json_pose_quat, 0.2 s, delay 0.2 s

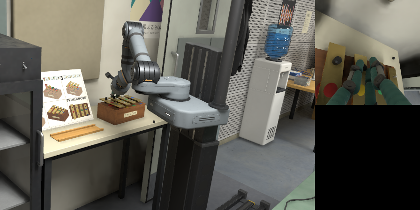R 85 -534 135, -21 -79 -58, -15 -56 82, 16. Base. Camera 944 1161 690, -54 -79 -30, -84 53 12
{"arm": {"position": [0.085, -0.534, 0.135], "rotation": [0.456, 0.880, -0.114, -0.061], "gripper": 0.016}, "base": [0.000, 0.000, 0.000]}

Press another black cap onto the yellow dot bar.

{"arm": {"position": [0.085, -0.533, 0.136], "rotation": [0.439, 0.889, -0.116, -0.057]}}
